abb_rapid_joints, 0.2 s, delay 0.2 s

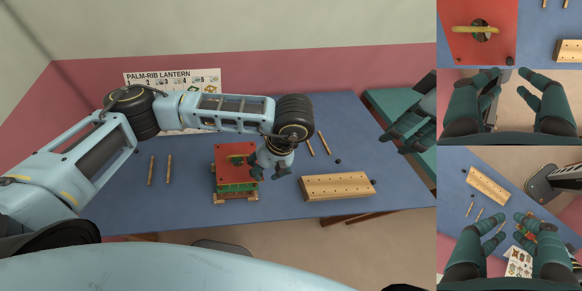R joints 139 74 -118 118 -69 101 84, 383 -309 436, 0 0 -100, -76 64 0, 12, tips 19 -14 131, 19 14 132, -19 14 131, -19 -14 131. L joints 76 3 -84 97 -103 96 18, 352 -84 266, 0 0 -100, 26 -97 0, 27, tips 19 22 131, 19 -22 131, -19 -22 131, -19 22 131. Torso joints 812. Base. Camera 123 10 719, 54 10 -84, 17 -98 0
T_ROB_R: MoveAbsJ [139.3,73.5,-117.9,118.4,-69.5,101.1,83.7], vmax, fine, tool0;
T_ROB_R: g_MoveTo 12.2;
T_ROB_R: Set_thumb [18.7,-13.9,131.2];
T_ROB_R: Set_index [18.6,14.5,131.6];
T_ROB_R: Set_middle [-18.6,14.2,131.1];
T_ROB_R: Set_ring [-18.6,-13.7,131.1];
T_ROB_L: MoveAbsJ [76.4,2.9,-84.3,97.5,-103.2,96.5,18.1], vmax, fine, tool0;
T_ROB_L: g_MoveTo 27.4;
T_ROB_L: Set_thumb [18.9,21.8,130.7];
T_ROB_L: Set_index [18.6,-21.8,130.8];
T_ROB_L: Set_middle [-18.6,-21.6,131.0];
T_ROB_L: Set_ring [-18.6,21.7,131.1];
Set_torso [812.3];
Set_base [0.0,0.0,0.0];

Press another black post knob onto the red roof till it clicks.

T_ROB_R: MoveAbsJ [139.2,73.4,-117.9,118.3,-69.5,101.1,83.6], vmax, fine, tool0;
T_ROB_R: g_MoveTo 12.4;
T_ROB_R: Set_thumb [18.7,-14.1,131.2];
T_ROB_R: Set_index [18.6,14.6,131.6];
T_ROB_R: Set_ring [-18.6,-13.8,131.1];
T_ROB_L: MoveAbsJ [76.6,2.9,-84.0,97.4,-102.8,96.8,18.0], vmax, fine, tool0;
T_ROB_L: g_MoveTo 27.9;
T_ROB_L: Set_thumb [18.9,21.6,130.7];
T_ROB_L: Set_index [18.6,-21.9,130.7];
T_ROB_L: Set_middle [-18.6,-22.0,131.1];
T_ROB_L: Set_ring [-18.6,22.0,131.2];
Set_base [1.3,0.0,0.0];
